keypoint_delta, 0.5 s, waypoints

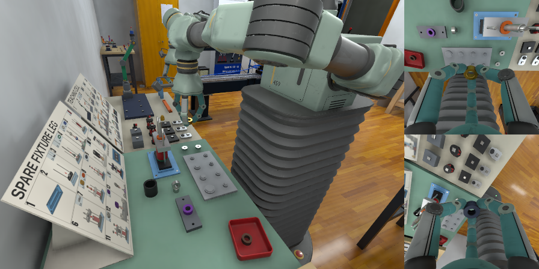R -101 250 843, 0 100 0, 93 0 37, 24, tips 0 -20 146, 16 10 146, -18 11 145. L -35 276 555, 1 100 0, -79 1 61, 21, tips 0 17 146, 17 -9 146, -16 -9 146. Base. Camera 505, 2 51 86, 100 -4 0

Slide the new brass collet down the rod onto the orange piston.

R499500500516500506489499495t499505498i491497496m511495495 L401500551509500493486501511t500492497i490506495m510505495 B500500500
